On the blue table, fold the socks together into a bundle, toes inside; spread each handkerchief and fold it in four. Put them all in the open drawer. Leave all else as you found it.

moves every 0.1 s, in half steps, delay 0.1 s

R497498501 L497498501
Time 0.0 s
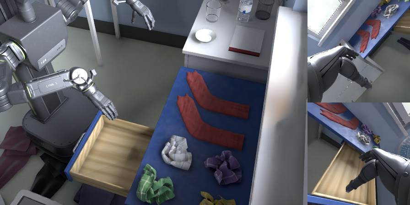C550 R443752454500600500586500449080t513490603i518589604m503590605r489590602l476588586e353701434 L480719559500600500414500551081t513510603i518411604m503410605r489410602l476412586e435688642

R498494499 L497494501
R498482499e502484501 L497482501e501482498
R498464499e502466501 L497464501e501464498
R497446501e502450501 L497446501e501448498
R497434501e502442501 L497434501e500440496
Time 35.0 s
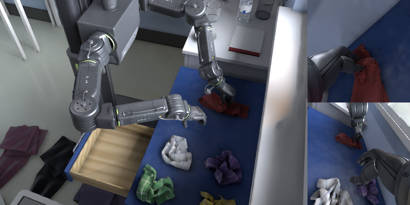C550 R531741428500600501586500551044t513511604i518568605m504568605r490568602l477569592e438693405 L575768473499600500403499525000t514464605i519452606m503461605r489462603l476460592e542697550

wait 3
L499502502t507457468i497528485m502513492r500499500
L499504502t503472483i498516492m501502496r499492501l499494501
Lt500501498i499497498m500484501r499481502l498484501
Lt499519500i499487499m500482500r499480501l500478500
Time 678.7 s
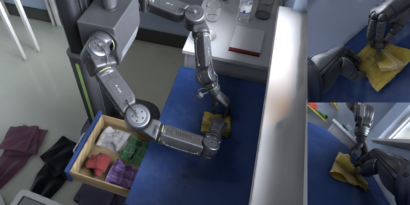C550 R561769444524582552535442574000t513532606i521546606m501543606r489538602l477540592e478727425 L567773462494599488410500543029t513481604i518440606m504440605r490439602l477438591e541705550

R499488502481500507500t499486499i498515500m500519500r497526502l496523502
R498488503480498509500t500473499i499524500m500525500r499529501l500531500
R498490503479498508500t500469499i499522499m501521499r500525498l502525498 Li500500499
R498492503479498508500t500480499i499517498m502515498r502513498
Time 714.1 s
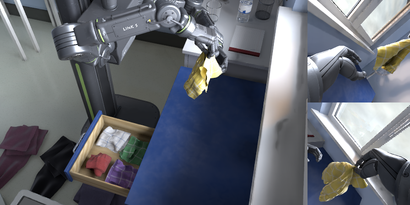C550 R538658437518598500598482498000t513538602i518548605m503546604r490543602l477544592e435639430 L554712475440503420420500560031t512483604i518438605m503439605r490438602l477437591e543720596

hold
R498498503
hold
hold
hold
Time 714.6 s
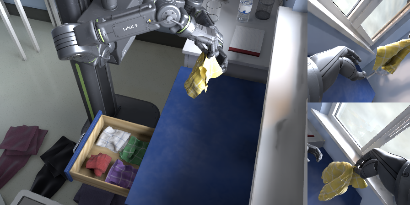C550 R538658437518598500598482498000t513538602i518548605m503546604r490543602l477544592e435639430 L554712475440503420420500560031t512483604i518438605m503439605r490438602l477437591e543720596

hold
L495498492499502502500
L490498482496502502500
L483498466492502505500
L478496456489502507500
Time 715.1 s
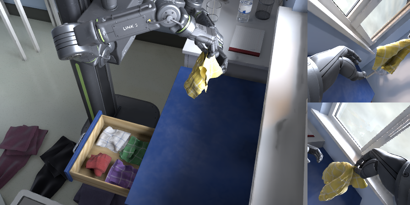C550 R538658437518598500598482498000t513538602i518548605m503546604r490543602l477544592e435639430 L554711474439502421421500561031t512483604i518438605m503439605r490438602l477437591e543721595

L477496450488504509500
L476496448488504509500
L474496447489504510500
L476496448489502510500
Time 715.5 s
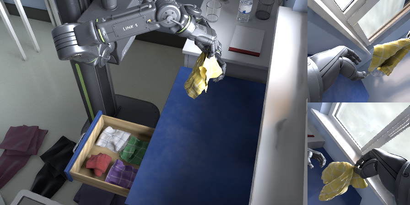C550 R538658437518598500598482498000t513538602i518548605m503546604r490543602l477544592e435639430 L550711465438494422422500563031t512483604i518438605m503439605r490438602l477437591e542726587

L480496457490502508500
L484496469492502505500
L490498482
hold
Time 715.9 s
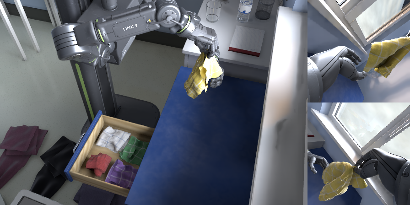C550 R538658437518598500598482498000t513538602i518548605m503546604r490543602l477544592e435639430 L547710458437487424423500564031t512483604i518438605m503439605r490438602l477437591e540731578

L498498499499500502500
hold
hold
hold
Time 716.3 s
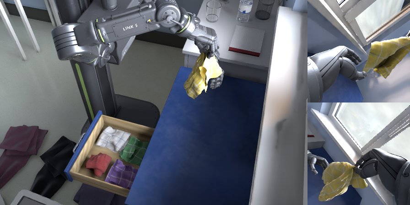C550 R538658437518598500598482498000t513538602i518548605m503546604r490543602l477544592e435639430 L547710457437486424423500564031t512483604i518438605m503439605r490438602l477437591e539732577

hold
hold
L498498503
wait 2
L498498503e505490503
Le510480506
Le515472507
Le513472506
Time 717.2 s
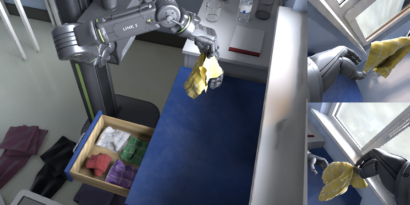C550 R538658437518598500598482498000t513538602i518548605m503546604r490543602l477544592e435639430 L547710457437486424423500564031t512483604i518438605m503439605r490438602l477437591e540730577

Le511476505
Le510478504
hold
hold
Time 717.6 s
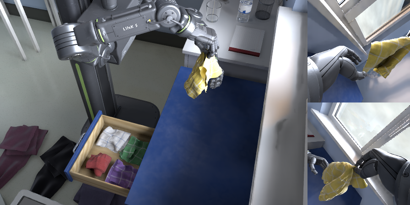C550 R538658437518598500598482498000t513538602i518548605m503546604r490543602l477544592e435639430 L547710458437486424423500564031t512483604i518438605m503439605r490438602l477437591e542726578

hold
hold
hold
L495498497
L491496492
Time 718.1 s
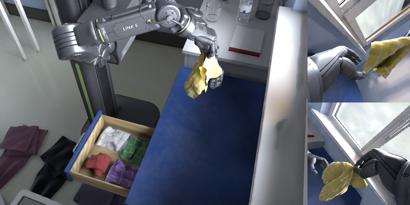C550 R538658437518598500598482498000t513538602i518548605m503546604r490543602l477544592e435639430 L547710458437486424423500564031t512483604i518438605m503439605r490438602l477437591e542725578

L483494485
L479494480
L477494476498498499500
L478494475
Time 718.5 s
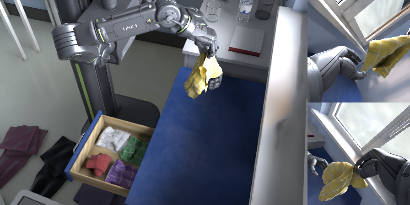C550 R538658437518598500598482498000t513538602i518548605m503546604r490543602l477544592e435639430 L545710455437486424423500564031t512483604i518438605m503439605r490438602l477437591e543724576

L480494479
L484494483
hold
hold
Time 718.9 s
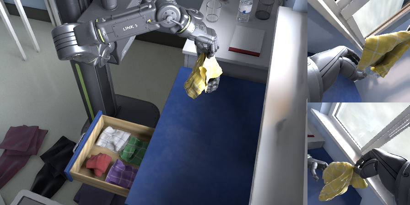C550 R538658437518598500598482498000t513538602i518548605m503546604r490543602l477544592e435639430 L542709451437486423422501563031t512483604i518438605m503439605r490438602l477437591e542724573

L497498501
hold
hold
Lt500495500i500503500m500505500r500506500l500506500
hold
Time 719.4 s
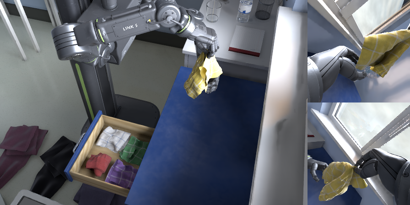C550 R538658437518598500598482498000t513538602i518548605m503546604r490543602l477544592e435639430 L541709450437486423422500563031t512483604i518438605m503439605r490438602l477437591e542724572

Li500503500m500505500r500506500
Lt500496500i500503500m500505500r500506500l500505500
Lt500497500i500503500m500505500r500506500l500505500
Lt500496500i500503500m500505500r500506500
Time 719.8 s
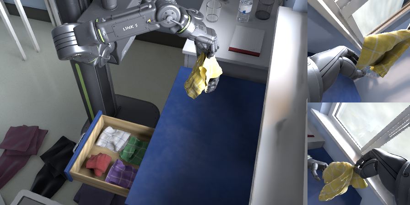C550 R538658437518598500598482498000t513538602i518548605m503546604r490543602l477544592e435639430 L541709450437486423422501563021t513477604i518442605m503445605r490446603l477444591e542724572

Lt500496500i500503500m500505500r500506500l500504500
Lt500496500i500503500m500505500r500506500l500504500
Lt500496500i500503501m500505500r500506500l500504500
Lt500496500i500503500m500505499r500506499l500504500
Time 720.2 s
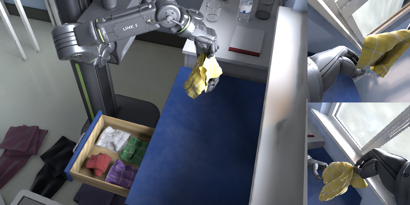C550 R538658437518598500598482498000t513538602i518548605m503546604r490543602l477544592e435639430 L541709450437486423422500563011t513473604i518446605m503452605r490454603l477449591e542724572

Lt500496500i500504500m500506500r500503499l500504500
Lt500496500i500506500l500504500
Lt500496500m500505500r500503500l500505500
Lt500496500i500505500m500505500r500504500l501505500
